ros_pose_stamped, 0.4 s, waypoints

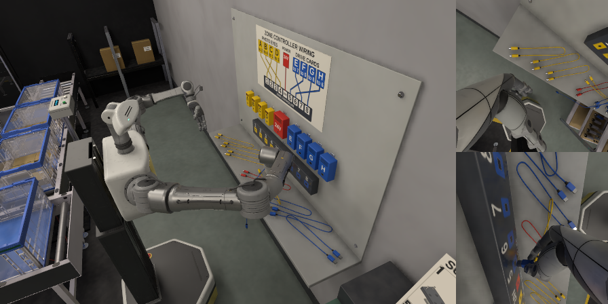R 715 -76 935, 60 73 -32, -21 -24 -95, 2, tips 17 39 134, 18 64 136, 7 49 67, -11 46 60. L 463 408 990, -24 -89 -38, -37 -28 89, 104, tips 9 10 133, 25 -112 135, 6 -113 135, -11 -113 131. Base. Camera 160 -1030 1856, 24 76 -60, 93 -37 -10
right_pose: {position: {x: 0.7149, y: -0.0757, z: 0.9352}, orientation: {x: -0.762, y: 0.279, z: -0.192, w: 0.552}}
right_gripper: {position: 0.0015}
right_thumb: {thumb_x: 0.0166, thumb_y: 0.0389, thumb_z: 0.1342}
right_index: {index_x: 0.0180, index_y: 0.0640, index_z: 0.1360}
right_middle: {middle_x: 0.0071, middle_y: 0.0492, middle_z: 0.0673}
right_ring: {ring_x: -0.0108, ring_y: 0.0465, ring_z: 0.0599}
left_pose: {position: {x: 0.4630, y: 0.4079, z: 0.9900}, orientation: {x: 0.799, y: -0.226, z: 0.010, w: 0.557}}
left_gripper: {position: 0.1037}
left_thumb: {thumb_x: 0.0088, thumb_y: 0.0100, thumb_z: 0.1331}
left_index: {index_x: 0.0249, index_y: -0.1124, index_z: 0.1349}
left_middle: {middle_x: 0.0065, middle_y: -0.1126, middle_z: 0.1353}
left_ring: {ring_x: -0.0114, ring_y: -0.1132, ring_z: 0.1313}
base: {forward: 0.0000, left: 0.0000, turn_left: 0.000}

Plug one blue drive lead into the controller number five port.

right_pose: {position: {x: 0.7147, y: -0.0756, z: 0.9349}, orientation: {x: -0.762, y: 0.279, z: -0.192, w: 0.552}}
right_gripper: {position: 0.0005}
right_thumb: {thumb_x: 0.0157, thumb_y: 0.0615, thumb_z: 0.1253}
right_index: {index_x: 0.0208, index_y: 0.0413, index_z: 0.1270}
right_middle: {middle_x: 0.0071, middle_y: 0.0492, middle_z: 0.0674}
right_ring: {ring_x: -0.0109, ring_y: 0.0464, ring_z: 0.0600}
left_pose: {position: {x: 0.4629, y: 0.4078, z: 0.9900}, orientation: {x: 0.799, y: -0.226, z: 0.010, w: 0.557}}
left_index: {index_x: 0.0249, index_y: -0.1125, index_z: 0.1348}
